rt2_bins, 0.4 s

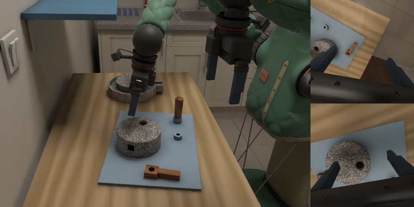R 763 161 135, 18 -7 -98, -30 -96 1, 104. L 609 414 302, 0 0 -100, 0 100 0, 110. Camera 899 923 571, -23 -84 -49, -97 24 3

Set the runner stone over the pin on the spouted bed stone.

0 135 178 119 126 120 85 13 128 128 128 128 128 128 0
